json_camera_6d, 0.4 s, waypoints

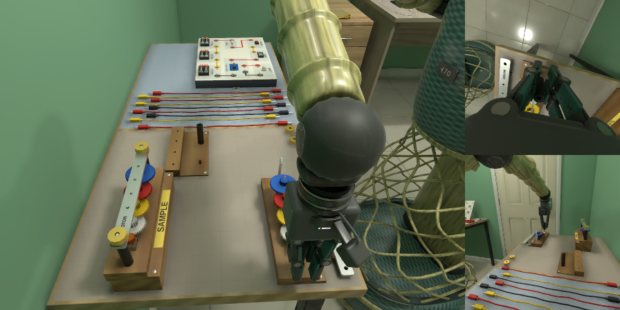R 109 159 470, 0 76 65, -100 3 -4, 15. Camera 499, 1 -76 -65
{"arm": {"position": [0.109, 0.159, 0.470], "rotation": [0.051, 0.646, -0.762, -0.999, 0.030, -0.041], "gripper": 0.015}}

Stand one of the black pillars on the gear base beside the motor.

{"arm": {"position": [0.109, 0.174, 0.483], "rotation": [0.054, 0.645, -0.763, -0.998, 0.029, -0.047], "gripper": 0.000}}
